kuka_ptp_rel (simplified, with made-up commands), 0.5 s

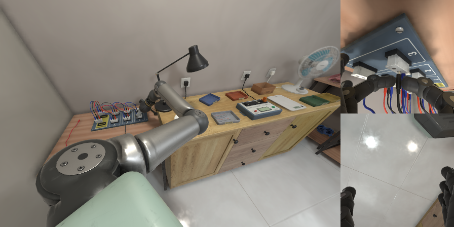R joints -8 107 -8 135 -67 0 45, 323 -411 -6, 0 0 -100, 0 100 0, 126, tips 0 -75 145, 23 74 147, 0 74 147, -23 74 147. L joints 77 -7 80 92 64 8 -149, 408 677 42, -26 58 -77, -91 -40 1, 7, tips 0 15 129, 23 -78 144, 0 -10 131, -23 -79 145. Torso joints 602. Base. Head 45 38. Camera 115 60 552, 55 56 -62, 71 -71 0

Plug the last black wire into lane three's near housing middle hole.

R: PTP_REL {A1 0.05, A2 -0.01, A3 -0.06, A4 0.01, A5 0.01, A6 -0.02, A7 -0.01}
L: PTP_REL {A1 0.49, A2 0.22, A3 -0.46, A4 0.49, A5 0.36, A6 -0.19, A7 -0.73}
L: GRIP(12.7)
L: SET_thumb({thumb_x 0.0, thumb_y -1.3, thumb_z 0.0})
L: SET_index({index_x 0.0, index_y -18.0, index_z -11.9})
L: SET_middle({middle_x 0.0, middle_y -1.3, middle_z -0.9})
L: SET_ring({ring_x 0.0, ring_y -17.4, ring_z -11.3})
